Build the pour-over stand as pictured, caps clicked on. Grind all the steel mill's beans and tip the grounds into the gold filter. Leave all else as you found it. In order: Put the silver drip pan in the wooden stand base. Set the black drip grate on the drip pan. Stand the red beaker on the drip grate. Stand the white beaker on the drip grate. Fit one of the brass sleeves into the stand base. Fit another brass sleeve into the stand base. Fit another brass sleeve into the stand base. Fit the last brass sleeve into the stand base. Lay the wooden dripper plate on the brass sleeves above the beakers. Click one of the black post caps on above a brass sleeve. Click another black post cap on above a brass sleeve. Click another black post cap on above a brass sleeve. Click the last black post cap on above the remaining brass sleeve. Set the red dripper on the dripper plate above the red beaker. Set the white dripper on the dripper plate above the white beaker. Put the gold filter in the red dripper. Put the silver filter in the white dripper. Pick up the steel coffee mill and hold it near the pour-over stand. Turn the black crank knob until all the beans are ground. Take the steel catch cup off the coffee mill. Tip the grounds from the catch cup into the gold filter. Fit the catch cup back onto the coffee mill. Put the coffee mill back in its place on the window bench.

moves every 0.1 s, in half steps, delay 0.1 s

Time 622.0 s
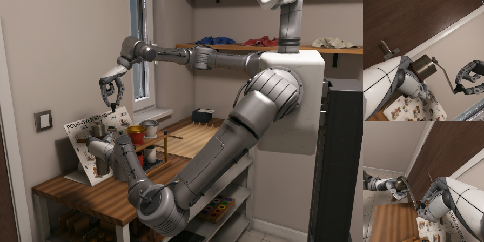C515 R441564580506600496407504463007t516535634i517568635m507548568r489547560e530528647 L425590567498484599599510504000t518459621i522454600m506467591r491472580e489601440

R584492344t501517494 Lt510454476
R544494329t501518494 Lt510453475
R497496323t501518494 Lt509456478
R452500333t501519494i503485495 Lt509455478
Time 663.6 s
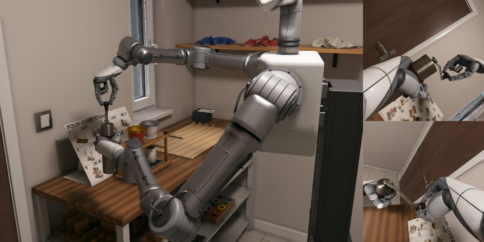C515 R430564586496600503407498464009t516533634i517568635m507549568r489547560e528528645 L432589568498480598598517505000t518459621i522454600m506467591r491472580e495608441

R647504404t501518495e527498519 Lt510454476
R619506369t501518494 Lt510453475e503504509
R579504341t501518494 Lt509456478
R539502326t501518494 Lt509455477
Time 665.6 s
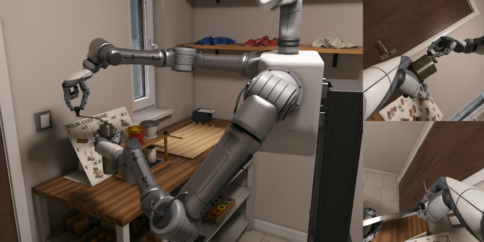C515 R407565575498600503407499463009t516532634i517567635m507549568r489547560e513528628 L431590567498480598599516505000t518459621i522454600m506467591r491472580e496609441

R631498554t501519494e591502603 Lt510454476
R602502518t501518494 Lt510453475e501506508
R555502500t501518494 Lt509456478
R519504495t501518494 Lt509455478
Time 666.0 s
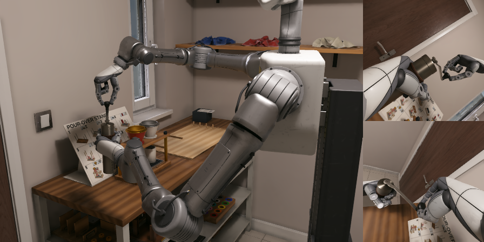C515 R429564586496600503407498464009t516533634i517568635m507549568r489547560e526528643 L432589568498480598598517505000t518459621i522454600m506467591r491472580e496608442

Rt501518494 Lt510454477
Rt501518495 Lt510453475r501483472
Rt501518494 Lt509456478i500498457
Rt501518494 Lt510455477
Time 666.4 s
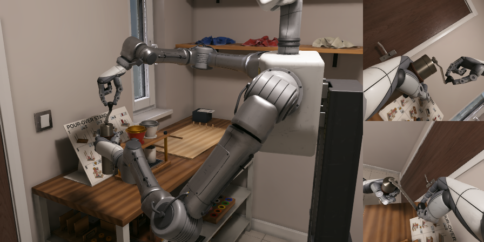C515 R430565585498600503407499464009t516533634i517568635m507549568r489547560e527528644 L431590567498480598598517506000t518459621i522454600m506467591r491472580e497609442

R509500497t501518494 Lt510454476
Rt501518494 Lt510453475
Rt501518494 Lt509456478
R513502498t501518494 Lt509455478
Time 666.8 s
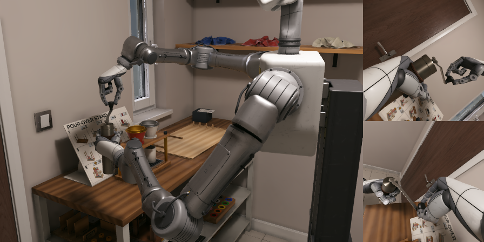C515 R430564585498600503407499463009t516533634i517568635m508549568r489547560e527528644 L432589567498480598598517506000t518459621i522454600m506467591r491472580e497609442

R545502496t501518494 Lt510454477
R585502491t500518494 Lt510453475
R624502463t500518494 Lt509456478i499498457
R643502428t500518495 Lt510455477
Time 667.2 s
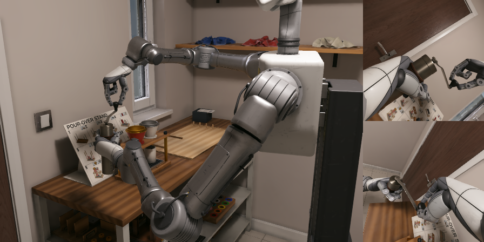C515 R438565585498600503407499464009t516533634i517568635m507549568r489547560e532528648 L431589567498480598598517506000t518459621i522454600m506467591r491472580e497609442

R630504387t500518494e498502500 Lt510454476
R597506355t500518494e448502462 Lt510453475
R550506330t500518494e402504422 Lt509456478
R509506321t501519494e379506389 Lt509455478
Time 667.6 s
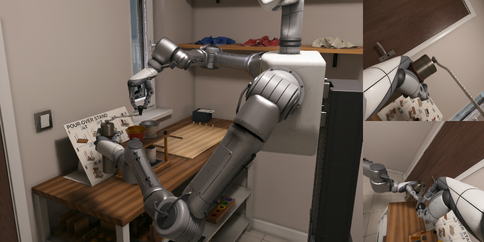C515 R464565561497600503407498464009t516533634i517567635m507549568r489547560e527529644 L432589567498479598598518506000t518459621i522454599m506467591r491472580e498610443

R462502327t501519494e378502363 Lt510454477
R424500344t501520494i503484495e395500360 Lt510453475
R387500379t500519494e419502370 Lt509456478
R361498414t501520494e441498384 Lt510455477
